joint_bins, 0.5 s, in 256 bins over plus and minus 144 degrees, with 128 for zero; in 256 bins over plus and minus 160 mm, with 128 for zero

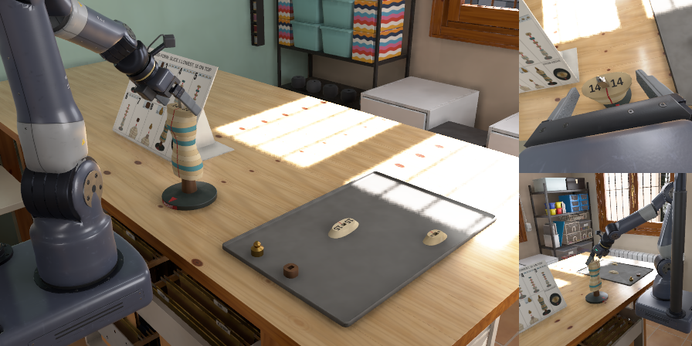R joints -37 1 114 -36 35 56, 419 175 250, 64 5 -76, 9 -100 1, 108. Torso joints 589. Base. Camera -228 -888 647, 58 69 -43, 76 -65 -3

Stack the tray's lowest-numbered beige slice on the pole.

133 120 128 143 137 110 157 128 128 128 128
